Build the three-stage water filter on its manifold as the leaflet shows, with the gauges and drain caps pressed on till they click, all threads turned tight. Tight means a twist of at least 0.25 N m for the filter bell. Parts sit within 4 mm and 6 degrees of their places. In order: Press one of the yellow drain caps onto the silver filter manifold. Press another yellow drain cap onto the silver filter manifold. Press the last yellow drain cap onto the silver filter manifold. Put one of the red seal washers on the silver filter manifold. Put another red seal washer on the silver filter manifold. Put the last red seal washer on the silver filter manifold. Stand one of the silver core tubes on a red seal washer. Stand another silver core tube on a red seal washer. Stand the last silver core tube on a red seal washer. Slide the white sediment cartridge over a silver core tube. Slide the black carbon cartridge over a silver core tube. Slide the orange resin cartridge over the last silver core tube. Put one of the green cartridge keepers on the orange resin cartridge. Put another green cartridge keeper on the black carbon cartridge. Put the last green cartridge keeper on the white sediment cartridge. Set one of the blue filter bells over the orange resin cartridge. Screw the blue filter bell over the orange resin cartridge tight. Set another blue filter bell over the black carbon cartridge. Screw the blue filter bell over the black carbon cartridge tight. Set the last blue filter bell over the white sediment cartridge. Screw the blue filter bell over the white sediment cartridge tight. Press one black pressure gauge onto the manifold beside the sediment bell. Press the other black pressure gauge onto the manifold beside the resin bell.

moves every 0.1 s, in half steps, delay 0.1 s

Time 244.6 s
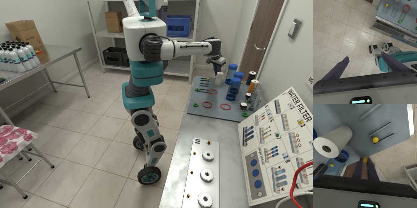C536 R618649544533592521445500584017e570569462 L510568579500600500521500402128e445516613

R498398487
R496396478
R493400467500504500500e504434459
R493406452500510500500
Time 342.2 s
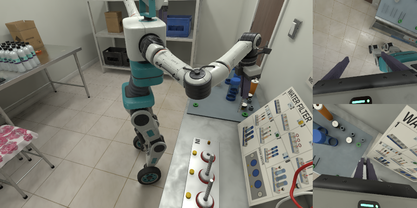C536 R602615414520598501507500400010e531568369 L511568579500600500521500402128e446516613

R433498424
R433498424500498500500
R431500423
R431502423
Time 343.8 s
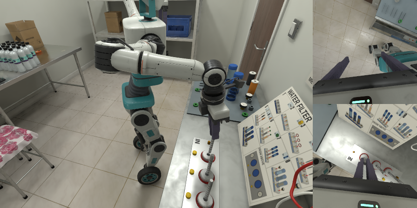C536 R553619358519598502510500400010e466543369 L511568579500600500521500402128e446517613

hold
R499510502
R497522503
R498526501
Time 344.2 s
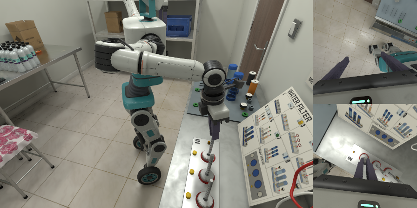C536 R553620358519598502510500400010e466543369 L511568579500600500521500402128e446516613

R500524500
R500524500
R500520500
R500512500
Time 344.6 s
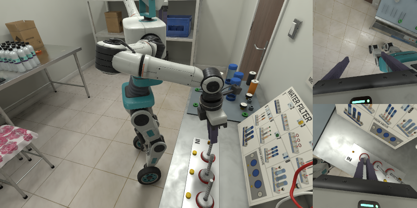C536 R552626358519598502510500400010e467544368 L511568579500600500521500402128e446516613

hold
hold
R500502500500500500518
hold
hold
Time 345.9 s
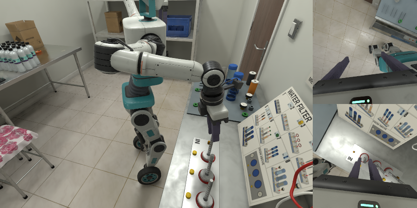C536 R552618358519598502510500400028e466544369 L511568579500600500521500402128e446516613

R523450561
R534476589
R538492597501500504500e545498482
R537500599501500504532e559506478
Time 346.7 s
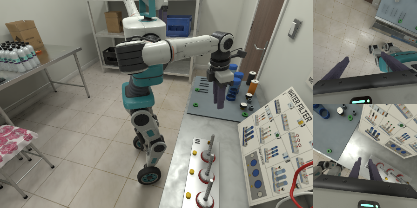C536 R566608397515599501509499400050e489544363 L511568579500600500521500402128e446516613

R535506598501502504500
R535508598
R537510599501500502500
R537510599501500504500
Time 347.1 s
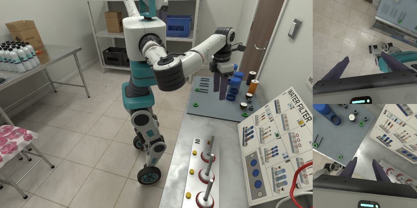C536 R573610416513599501508499400060e509555362 L511568579500600500521500402128e446516613

R535510598501502504500e634586561
R535508600501502504500e614544565
R535508600e600510570
R535510598499500504500e588492568
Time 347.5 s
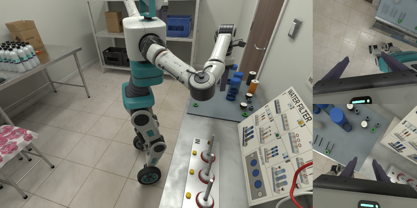C536 R581612437509600501507500400060e539573374 L511568579500600500521500402128e446516613

R535510598501500504500e577478569
R535510598501500502500e567468568
R535510598501500502500e561462575
R535510598501500502500e556470579
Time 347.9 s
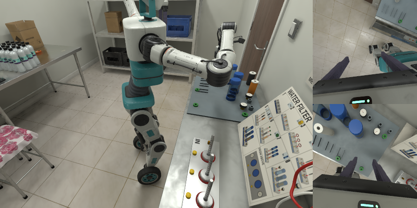C536 R588614459506600499507499400060e557569390 L511568579500600500521500402128e446516613

R537512599503500503500e549484581
R535514598503500503500e543500588
R535512598501500502500
R535512598501500502500
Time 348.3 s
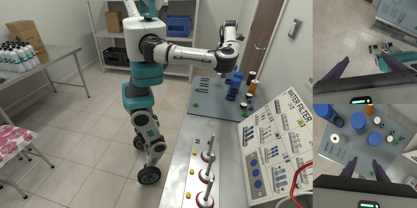C536 R596616480503600499506499400060e568565409 L511568579500600500521500402128e446517613

R535514598
R535516598504500501500
R535518598503500503500
R533520591
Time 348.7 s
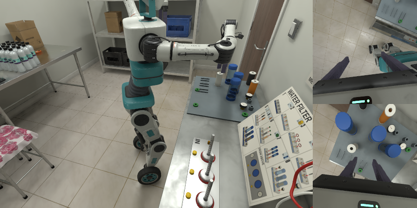C536 R605620504500600499506499400060e574564438 L511568579500600500521500402128e446516613

R530524582
R523530557502500499500
R511534526
R505530506
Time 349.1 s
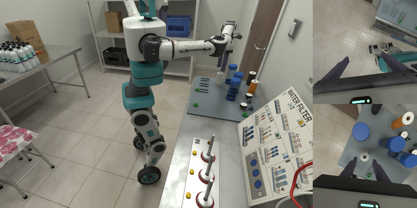C536 R609626517499600499506499400060e572566453 L511568579500600500521500402128e446516613

hold
hold
hold
hold
R502518499
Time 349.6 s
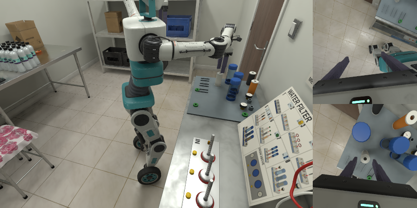C536 R609627517500600500506500400060e572567452 L511568579500600500521500402128e446516613

R502536499
R502548499
R500550500
R500540500
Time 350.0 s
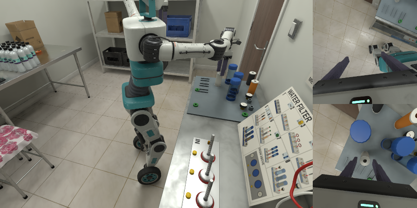C536 R610634516500600500506500400060e572570452 L511568579500600500521500402128e446516613

R500528500
R500514500
hold
hold
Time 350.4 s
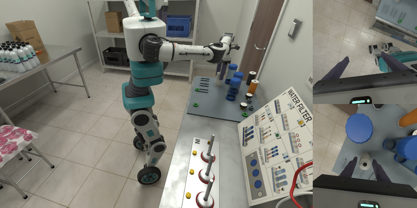C536 R610640516500600500506500400060e572573452 L511568579500600500521500402128e446516613

R500500500500500500460
R500500500500500500460
R500500500500500500460
hold
R500500500500500500460
R500500500500500500490
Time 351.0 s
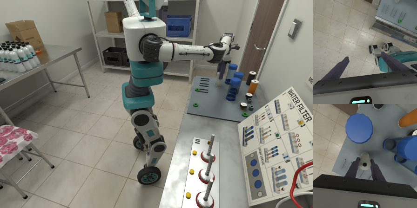C536 R610640516500600500506500400041e572573452 L511568579500600500521500402128e446516613

R499490498500500500490
R497474495500500500490
R492458477
R482452449
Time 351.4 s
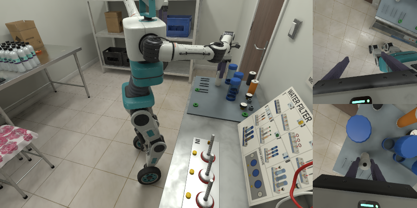C536 R609635514500600500506500400041e572571449 L511568579500600500521500402128e446516613

R473454423
R466458411
R465462406
R464466406
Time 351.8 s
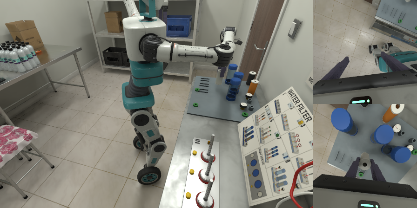C536 R603627499501600501506500400041e573569433 L511568579500600500521500402128e446517613

R462468403
R462470403
R464472404499498504500
R464474404
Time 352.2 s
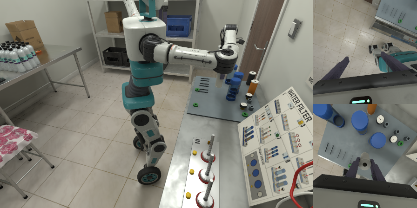C536 R596620478501600500506500400041e569567411 L511568579500600500521500402128e446517613

R463474401
R463474401
R463476401
R465476402
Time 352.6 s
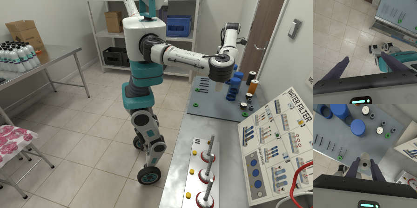C536 R588614456500600500507500400041e559565392 L511568579500600500521500402128e446517613

R465476402498498501500
R463476401
R462476403
R464476404
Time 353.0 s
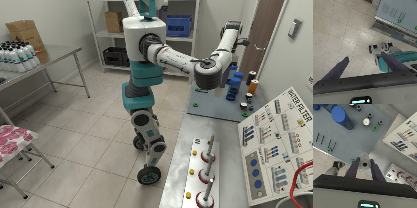C536 R580609435500600500508500400041e543563376 L511568579500600500521500402128e446516613

R465476402
R465478402500498500500
R464478404
R462476403
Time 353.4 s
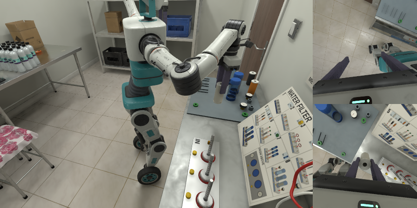C536 R572604413500600500509500400041e523561365 L511568579500600500521500402128e446516613

R464476404
R464478404
R465478402
R465478402
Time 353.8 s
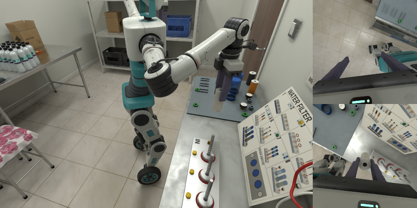C536 R564599392500600501509501400041e503559360 L511568579500600500521500402128e446516613

R462482403e432480503
R463486401498498501500e433464507
R465490406e440454511
R469496416e445452515
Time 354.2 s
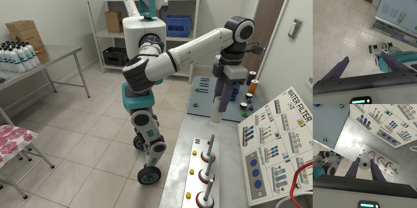C536 R556596370500600500509501400041e488555361 L511568579500600500521500402128e446516613

R478506435e458458515
R487518461e471468512
R494520484e485478508
hold
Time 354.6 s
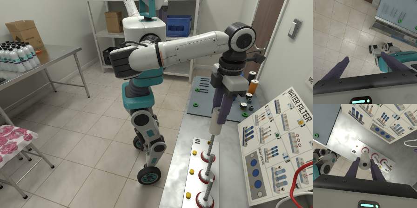C536 R552598358500600500510500400041e479546364 L511568579500600500521500402128e446516613

R500502500
hold
hold
R498514499
R498528499
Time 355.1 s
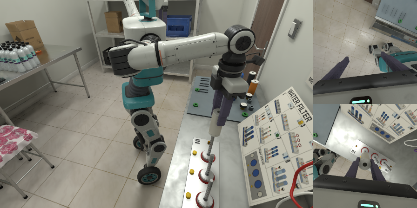C536 R552599358500600500510500400041e478545364 L511568579500600500521500402128e446516613

R498538499
R500548500
R500564500
R500576500
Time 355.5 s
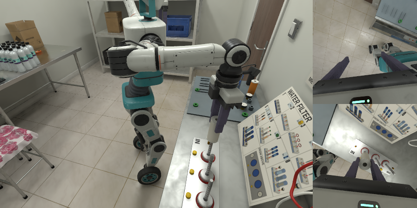C536 R551609358500600500510500400041e477545364 L511568579500600500521500402128e446516613

R500578500
R500570500
R500552500e503510497
R500538500
